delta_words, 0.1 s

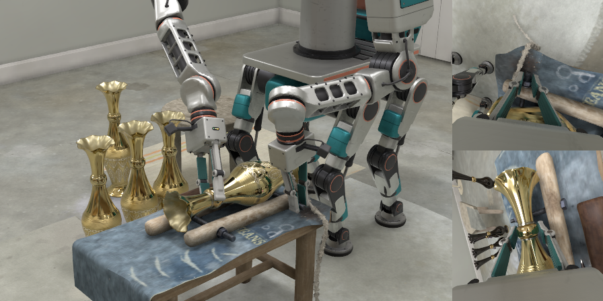R -35 783 1572, 11 77 -63, -51 59 62, 49. L 171 825 1623, 15 98 13, -73 20 -66, 21. Camera 1152, 0 39 92, 100 0 0

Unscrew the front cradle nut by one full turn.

R up 1 tipaway 0 close 14 L left 1 down 2 near 1 tipaway 8 tipright 9 close 11
